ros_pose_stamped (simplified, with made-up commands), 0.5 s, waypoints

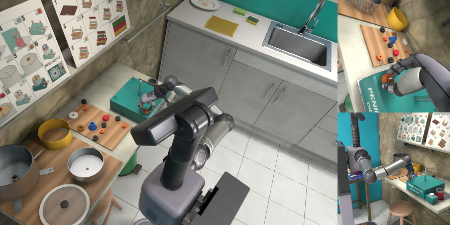R 405 -330 111, 0 0 -100, 75 66 0, 16, tips 13 24 105, 20 52 105, 6 53 106, -9 35 49. Base. Camera -66 347 1020, 31 -60 -74, -79 -60 16
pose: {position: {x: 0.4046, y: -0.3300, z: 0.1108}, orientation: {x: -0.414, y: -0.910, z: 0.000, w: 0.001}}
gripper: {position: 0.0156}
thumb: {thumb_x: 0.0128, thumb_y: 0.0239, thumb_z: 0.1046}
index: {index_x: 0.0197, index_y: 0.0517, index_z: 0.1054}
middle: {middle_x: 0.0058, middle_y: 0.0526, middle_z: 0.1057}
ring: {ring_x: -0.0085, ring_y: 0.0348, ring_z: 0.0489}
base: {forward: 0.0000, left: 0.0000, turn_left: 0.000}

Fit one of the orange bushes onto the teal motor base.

pose: {position: {x: 0.4046, y: -0.3302, z: 0.1016}, orientation: {x: -0.415, y: -0.910, z: 0.000, w: 0.001}}
gripper: {position: 0.0011}
thumb: {thumb_x: 0.0134, thumb_y: 0.0314, thumb_z: 0.1029}
index: {index_x: 0.0195, index_y: 0.0484, index_z: 0.1044}
middle: {middle_x: 0.0056, middle_y: 0.0485, middle_z: 0.1043}
